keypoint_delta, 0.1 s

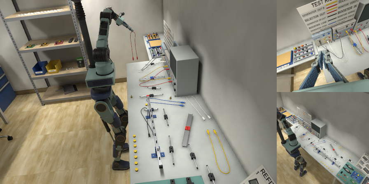R -130 586 2086, 72 70 -3, -6 1 -100, 2. Base. Camera 994, -6 55 84, 99 10 0

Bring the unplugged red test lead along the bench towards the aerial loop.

R500500500500500495500500504 B500500500
